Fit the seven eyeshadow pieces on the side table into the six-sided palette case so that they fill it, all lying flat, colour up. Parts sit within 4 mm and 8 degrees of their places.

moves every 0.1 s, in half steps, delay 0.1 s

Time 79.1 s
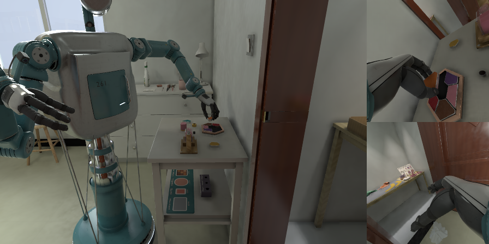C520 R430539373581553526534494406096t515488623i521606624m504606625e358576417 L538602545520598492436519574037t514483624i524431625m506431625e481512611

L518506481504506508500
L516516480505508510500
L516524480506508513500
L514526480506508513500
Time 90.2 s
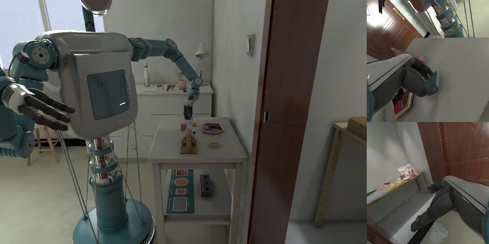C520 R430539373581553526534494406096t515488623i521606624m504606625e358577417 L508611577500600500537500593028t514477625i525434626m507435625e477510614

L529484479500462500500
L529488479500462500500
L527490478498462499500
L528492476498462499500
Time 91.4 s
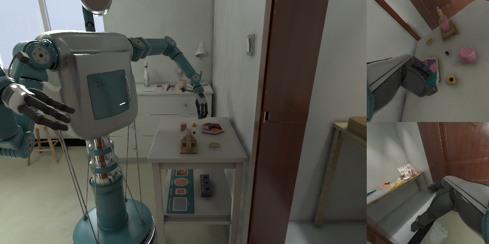C520 R430539373581553526534494406096t515488623i521606624m504606625e358576417 L526605563500600501456499590028t514477625i525434626m507435625e476507615

L522500480500468500500
L518500481498472499500
L518500485498474499500
L521500484500472500500t503484496i498510497
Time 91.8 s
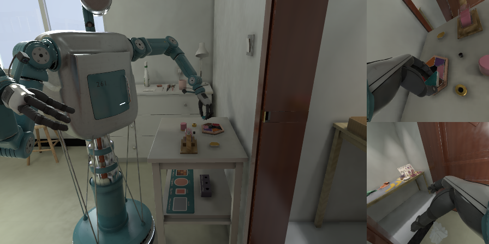C520 R430539373581553526534494406096t515488623i521606624m504606625e358576417 L531605559500600500435500576028t514477625i525434626m507435625e479507612

L524502481500468500500
L528502481500464500500
L531502479500462500500
L530504477501462498500
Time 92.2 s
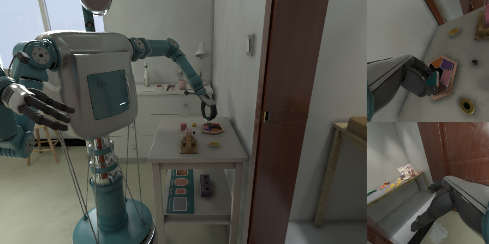C520 R430539373581553526534494406096t515488623i521606624m504606625e358576417 L535606555499600500421499562027t515477625i524434626m507435625e481511612

L530506477501462498500
L529506479498462499500
L529508479498460499500
L530512477501462498500
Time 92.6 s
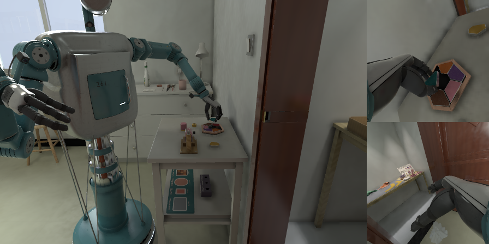C520 R430539373581553526534494406096t515488623i521606624m504606625e358576417 L541607551500600500408500538027t515477625i524434626m507435625e484517608

L528516476503462499500
L525518479500466500500
L518520485500476500500
L511518493500486500500
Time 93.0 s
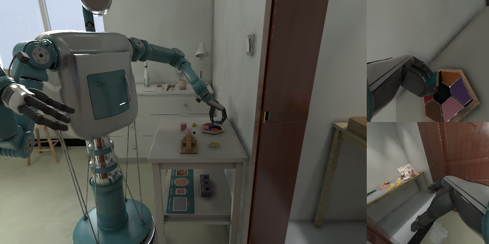C520 R430539373581553526534494406096t515488623i521606624m504606625e358576417 L547610546500600500401500512027t515477625i524434626m507435625e489525602

L505516498500492500500
L501510498
hold
hold
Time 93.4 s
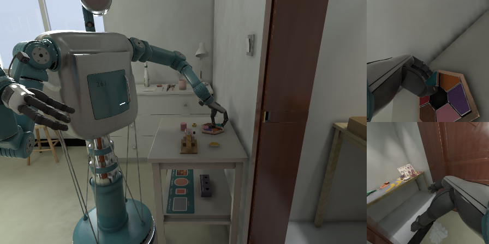C520 R430539373581553526534494406096t515488623i521606624m504606625e358576417 L549613545500600500400500505027t515477625i524434626m507435625e490528600

hold
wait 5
L504502501500502500500
L504504501497504501500
L502506501
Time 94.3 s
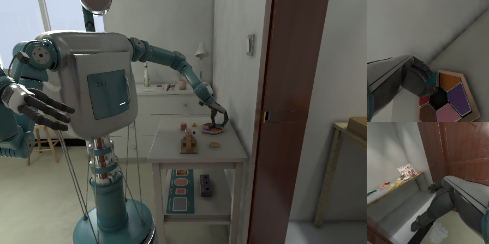C520 R430539373581553526534494406096t515488623i521606624m504606625e358576417 L549613545500600500400500506027t515477625i524434626m507435625e490528600

L499508502
hold
L498502499
L498502499
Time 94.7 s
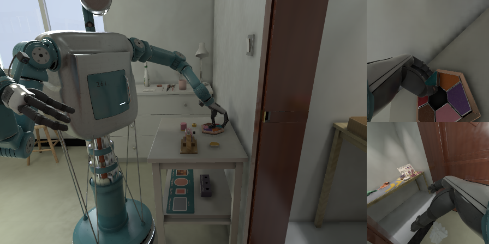C520 R430539373581553526534494406096t515488623i521606624m504606625e358577417 L549615545499600499400499507027t515477625i524434626m507435625e490528600

L500504500
hold
hold
Lt501488498i499507498m499504499
Lt500496500i500502500m500501500
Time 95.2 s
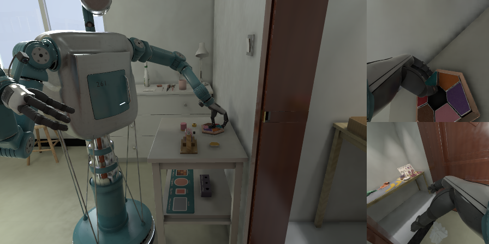C520 R430539373581553526534494406096t515488623i521606624m504606625e358576417 L549615545499600499400499507027t515477625i524434626m507436625e490529600

Lt500501500i500499500m500499500
Lt500501500
Lt500501500i500498500m500498500
Lt501502500i500497500m500497500
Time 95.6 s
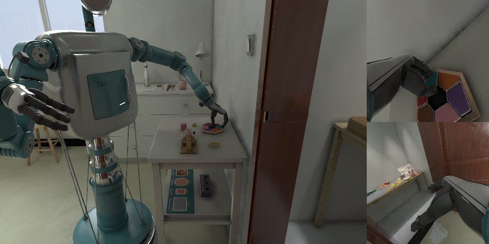C520 R430539373581553526534494406096t515488623i521606624m504606625e358576417 L549615545499600499400499507031t515480625i524433626m507435625e490529600

Lt501505500i500492500m500492500
Lt501504499i499490499
Lt500501499i499490499
Lt500498500i500497500m500498500
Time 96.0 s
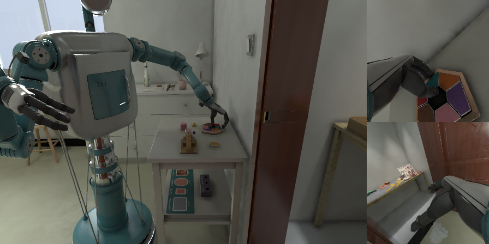C520 R430539373581553526534494406096t515488623i521606624m504606625e358577417 L549615545499600499400499507041t515483625i524427626m507428625e490529600

Lt500497500i500501500m500499500
Li500503500
hold
hold
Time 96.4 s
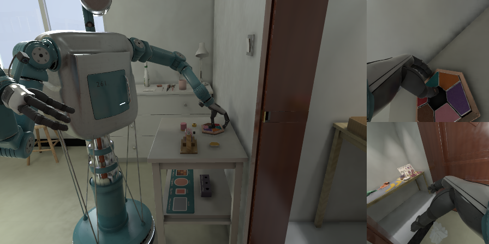C520 R430539373581553526534494406096t515488623i521606624m504606625e358576417 L549615545499600499400499507041t515481624i524425625m507426625e490529600

L497502501501500485500
L497504501501500475500
L500504500499500478500
L504502500
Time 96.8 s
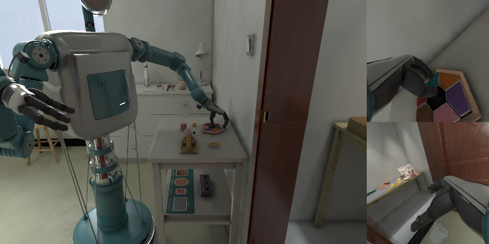C520 R430539373581553526534494406096t515488623i521606624m504606625e358576417 L549616545510599499401510507040t515481624i523425625m507426625e489530600

hold
L500500500
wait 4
Lt500499500
hold
Lt500498500
hold
L501496498t499505500i500495500m500494500
L500486496t499512500i500489500m500489500
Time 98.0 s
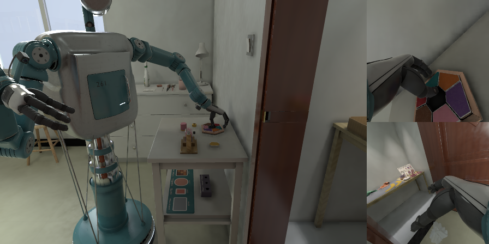C520 R430539373581553526534494406096t515488623i521606624m504606625e358576417 L549616545512599499401512507040t515481624i523425625m507426625e489530600

L496476488498498495500t500518500i500486500m500485500
L490468475495494492500t500512500
L484466456492488486500t501506500
L479468430491482484500
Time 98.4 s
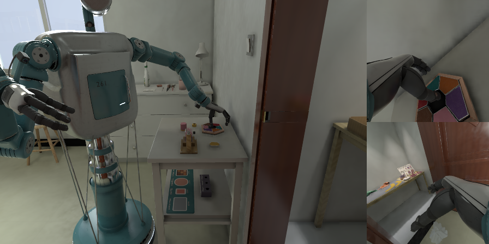C520 R430539373581553526534494406096t515488623i521606624m504606625e358577417 L549611542515599498401515505069t515496625i524412625m507412625e489529601

L475474416488480485500
L474482409488478491500
L476488408492476499500e524556428
L477494406495476507500e527554414
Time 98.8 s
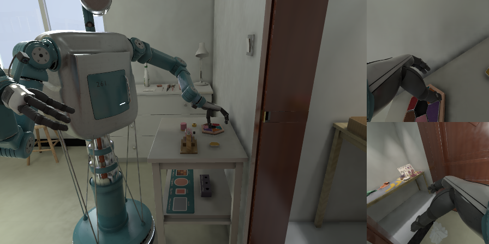C520 R430539373581553526534494406096t515488623i521606624m504606625e358576417 L544605526525597493404524489071t515497625i524411625m507410625e491538593

L479500407498478512500e524550406
L480506410499478519500
L482510417504480525500
L483514424507482528500
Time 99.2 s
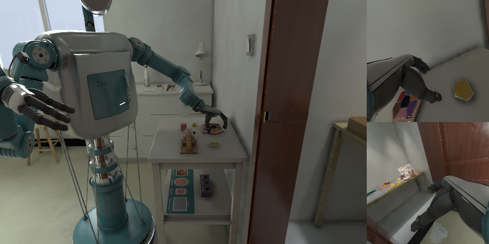C520 R430539373581553525534494406096t515488623i521606624m504606625e358576417 L540605507518598494405516472071t515497625i524411625m507410625e496549574

L487518438506484524500
L492518459505490517500
L495516479503496510500
L498512493500498504500
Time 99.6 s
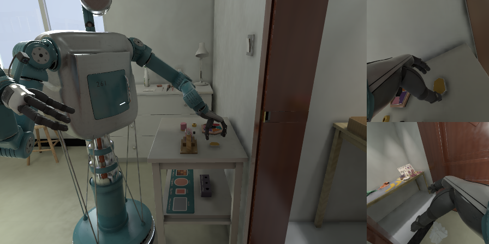C520 R430539373581553526534494406096t515488623i521606624m504606625e358576417 L536609494502600500407502462071t515497625i524411625m507410625e497554557

L499508497
L500504500
hold
hold
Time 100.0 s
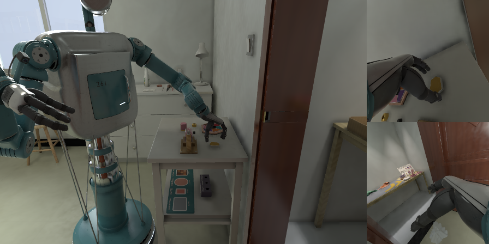C520 R430539373581553526534494406096t515488623i521606624m504606625e358576417 L536611493500600500408500461071t515497625i524411625m507410625e497554555

hold
L500516500t500496500i500505500m500505500
L500530500
L500532500t500496500i500505500m500505500
L499526502t500496500i500505500m500505500
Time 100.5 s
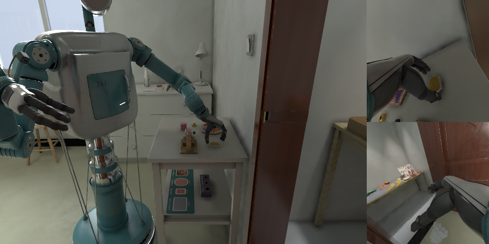C520 R430539373581553526534494406096t515488623i521606624m504606625e358576417 L536614493500600500408500461066t515494625i523414625m507413625e496555555

L499520502t500496500i500505500m500505500
L500512500t500496500i500505500m500505500e503498499
Lt500496500i500505500m500505500
Lt500496500i500505500m500505500
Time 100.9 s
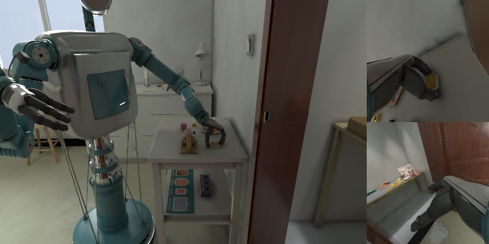C520 R430539373581553526534494406096t515488623i521606624m504606625e358576417 L536618493500600500408500461056t516490625i523420625m507419625e496556554

Lt500496500i500505500m500505500
Lt500496500i500505500m500505500
Lt500496500i500505500m500505500
Lt499500500i500505500m500505500
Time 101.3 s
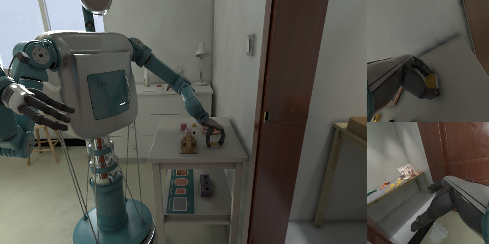C520 R430539373581553526534494406096t515488623i521606624m504606625e358577417 L536618493500600500408500461046t516486625i523426625m507425625e496556554

Lt500497500i500501500m500501500
Lt500491499i500502500m500502499
Lt501485498i500503499m500504498
Lt501485498i500505499m500506498
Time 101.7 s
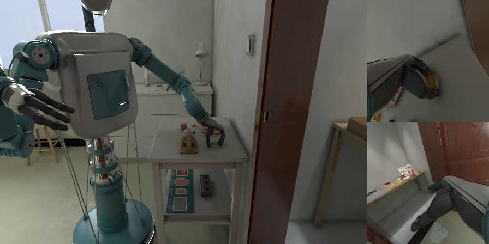C520 R430539373581553526534494406096t515488623i521606624m504606625e358577417 L536618493500600500408500461043t515484625i524427626m507426625e496556554

Lt501485498i499508499m499508498
Li499508499
hold
L500496500m500508498
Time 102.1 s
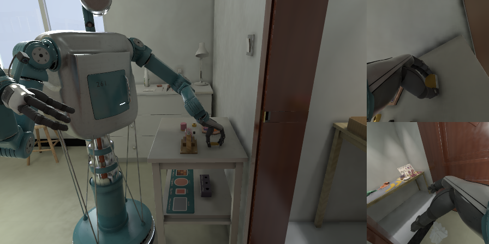C520 R430539373581553526534494406096t515488623i521606624m504606625e358577417 L536618493500600500408500461042t515484624i524428626m506427625e496556554

L499490502500502500500
L500482506500506500500
L502474511500510500500
L503470520500518500500
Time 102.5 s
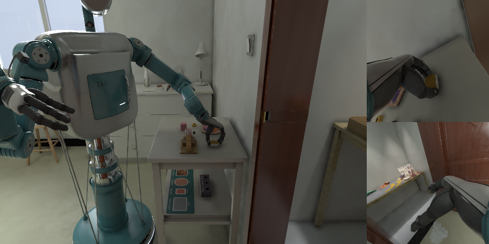C520 R430539373581553526534494406096t515488623i521606624m504606625e358577417 L536615495500600500406500465042t515484625i524428626m506427625e497555557

L503470533500528500500
L502474541500534500500
L501478543500536500500
L501482543500538500500
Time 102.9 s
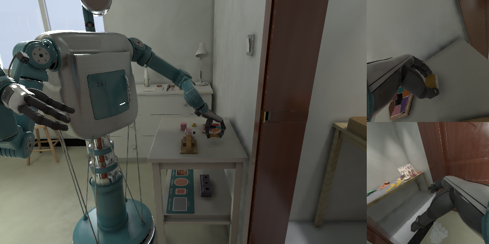C520 R430539373581553526534494406096t515488623i521606624m504606625e358577417 L536609501500600500401500484042t515484625i524428626m506427625e498551567

L503486544500538500500
L503490544499536502500
L503492544499536502500
L502492541500536500500
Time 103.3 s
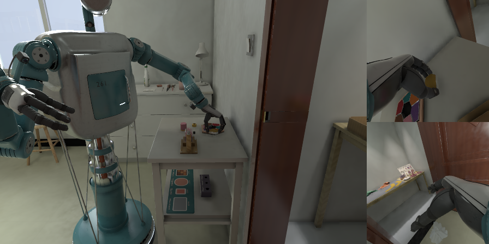C520 R430539373581553526534494406096t515488623i521606624m504606625e358577417 L537607510500600500401500511042t515484625i524428626m506427625e497543582

L502494541500536500500
L501496543500538500500
L503496544500538500500
L503498544500536500500
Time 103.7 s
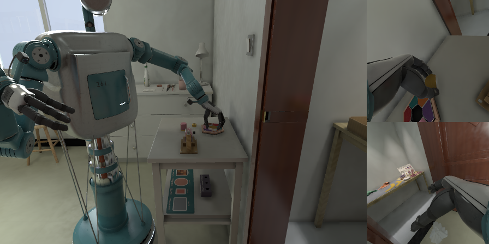C520 R430539373581553526534494406096t515488623i521606624m504606625e358577417 L537605520500600500409500540042t515484625i524428626m507427625e492532596

L503500544499536502500
L501502543499536502500
L504502542500536500500
L504502542500538500500
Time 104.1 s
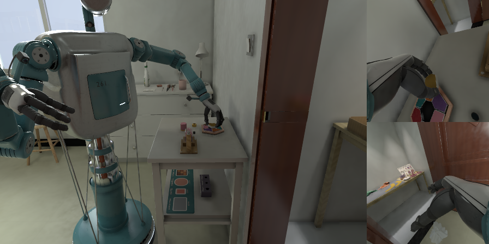C520 R430539373581553526534494406096t515488623i521606624m504606625e358577417 L537606528500600500420500560042t515484625i524428626m507427625e490526601

L503504544500538500500
L501506543500536500500
L502510541500536500500
L502512541500536500500
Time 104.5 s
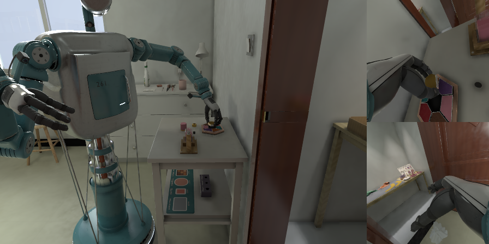C520 R430539373581553526534494406096t515488623i521606624m504606625e358577417 L538607537500600500439500579042t515484625i524428626m507427625e487521605

L504516540500536500500
L503520537500532500500
L501522526500526500500
L500520517500518500500
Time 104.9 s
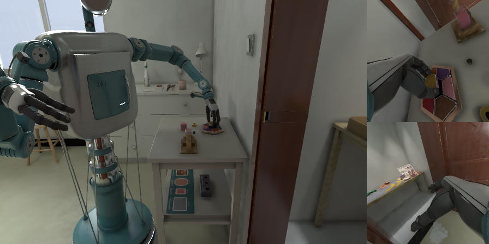C520 R430539373581553526534494406096t515488623i521606624m504606625e358577417 L539610545500600500459500591042t515484625i524428626m507427625e487520605

L499516508
L499510504
hold
L500502500500502500500
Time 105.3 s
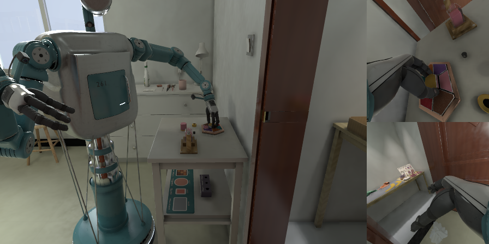C520 R430539373581553526534494406096t515488623i521606624m504606625e358577417 L539613547500600500464500593042t515484625i524428626m507427625e487522605

hold
hold
hold
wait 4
L502500501499502504500
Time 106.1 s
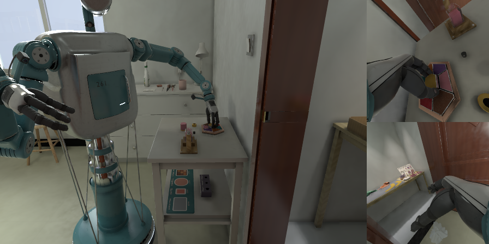C520 R430539373581553526534494406096t515488623i521606624m504606625e358577417 L539613547500600500465500594042t515484625i524428626m507427625e487523605

L502500501496502505500
L501502498496502505500
L500502500
L500502500
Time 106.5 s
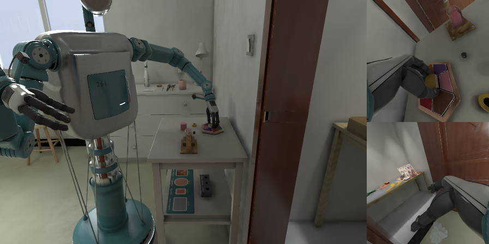C520 R430539373581553526534494406096t515488623i521606624m504606625e358577417 L539613547497600498466501594042t515484625i524428626m507427625e488524604

hold
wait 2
Lt501493499i500504499m500504499
Lt500499500i500501500m500501500
Lt500501500i500499500m500499500
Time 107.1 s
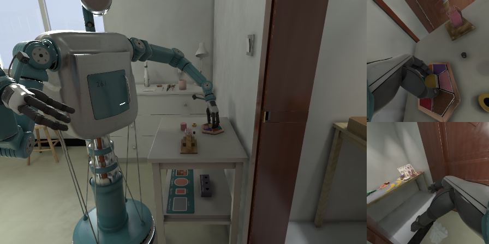C520 R430539373581553526534494406096t515488623i521606624m504606625e358577417 L539614547497600498466501594042t515484625i524428626m507427625e488524604

Lt500501500i500498500m500498500
Lt500502500i500497500m500497500
Lt500502500i500497500m500497500
Lt500504500i500493500m500494500
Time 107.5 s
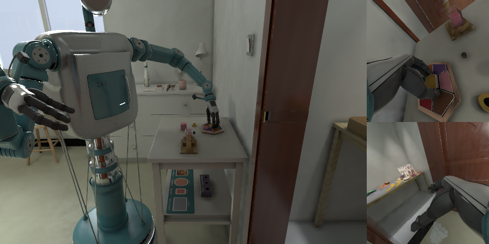C520 R430539373581553526534494406096t515488623i521606624m504606625e358577417 L539614547497600498466501594046t515487625i524426626m507425626e488524604

Lt500501500
hold
Lt500498500
hold
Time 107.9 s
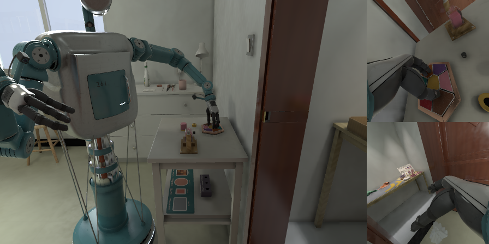C520 R430539373581553526534494406096t515488623i521606624m504606625e358577417 L539614547497600498466501594054t515488625i524419626m507419626e488524604

hold
L500490500501498498500t500505500i500495500m500495500
L500478500500494496500t500511500i500489500m500489500
L502468501499490491500t500516500i500484500m500484500
L502464501501486485500t500518499i500486500m500482500
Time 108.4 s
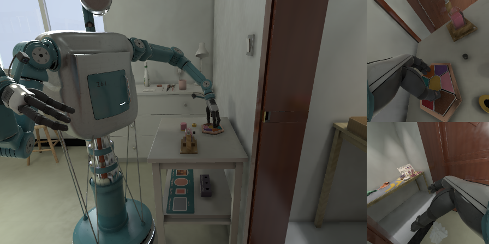C520 R430539373581553526534494406096t515488623i521606624m504606625e358577417 L539611547499600498463502593067t515494625i524412626m507412626e487522605

L504462500500482483500t500516498i500486498m500485499
L504462500498478482500
L504466501498480482500t500504499
L503470499497484484500
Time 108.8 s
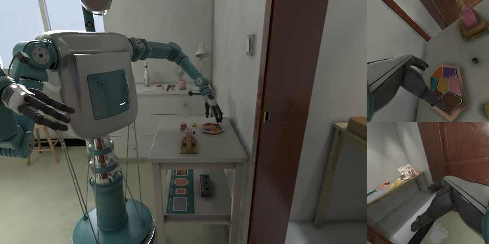C520 R430539373581553526534494406096t515488623i521606624m504606625e358577417 L540603547512599499452507587096t515512623i524396624m507395625e484515609

L501476498496486488500i500499500
L501480498498486489500
L502478501499484487500
L504472500495482483500
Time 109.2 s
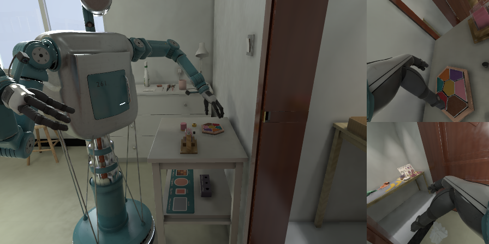C520 R430539373581553526534494406096t515488623i521606624m504606625e358577417 L541598547521598499444513582096t515512623i524394624m507394625e481511611

L504470500494480481500
L505466498492478480500
L506464500489476477500
L506462500488476474500
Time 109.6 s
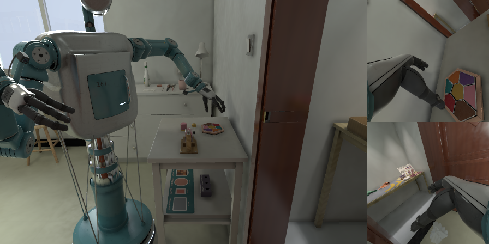C520 R430539373581553526534494406096t515488623i521606624m504606625e358577417 L542591547534594499435525572096t515512623i524394624m507394625e478509613

L507462498488476474500
L507464498487478476500
L504470500489480479500
L503480499492486486500
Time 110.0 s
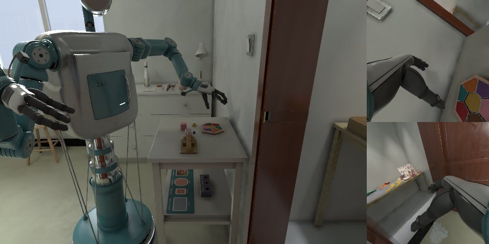C520 R430539373581553526534494406096t515488623i521606624m504606625e358577417 L544583546552585498430544556096t515512623i524394624m507394625e477509614

L501490498496492492500
L502496501
hold
hold
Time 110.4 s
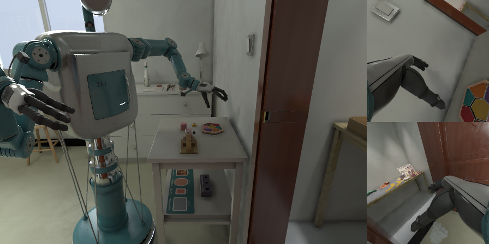C520 R430539373581553526534494406096t515488623i521606624m504606625e358577417 L545581546555583498430548553096t515512623i524394624m507394625e477509614

hold
hold
hold
L500500500498500499500
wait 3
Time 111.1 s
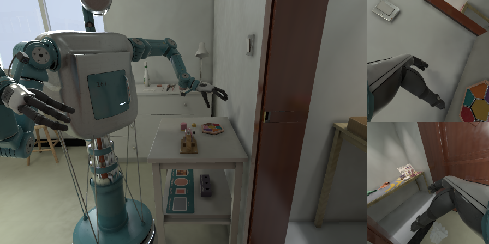C520 R430539373581553526534494406096t515488623i521606624m504606625e358577417 L545581546555583498430548552096t515512623i524394624m507394625e477509614

hold
hold
hold
hold
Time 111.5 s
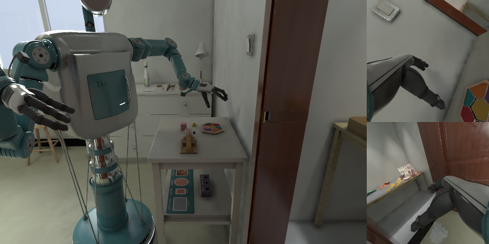C520 R430539373581553526534494406096t515488623i521606624m504606625e358577417 L545581546555583498430548552096t515512623i524394624m507394625e477509614

hold
hold
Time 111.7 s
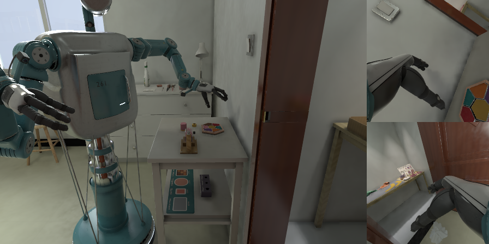C520 R430539373581553526534494406096t515488623i521606624m504606625e358577417 L545581546555583498430548552096t515512623i524394624m507394625e477509614

hold
hold
hold
hold
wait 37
done
